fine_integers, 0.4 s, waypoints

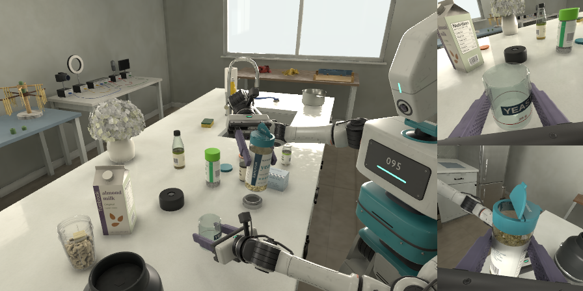R 497 -111 313, 11 91 -39, 99 -8 8, 62. L 643 -159 62, 34 -88 -34, -93 -36 1, 70. Base. Camera 818 551 686, -26 -87 -41, -96 30 -1
49746,-11109,31344,-15520,-15113,-11072,6237,64343,-15921,6249,17736,-12130,12340,7008,0,0,0

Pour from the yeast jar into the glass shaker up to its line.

52905,-8161,37325,-14198,-16216,-14143,5277,62944,-13257,14495,17570,-12223,12361,6186,-18,-5,-2
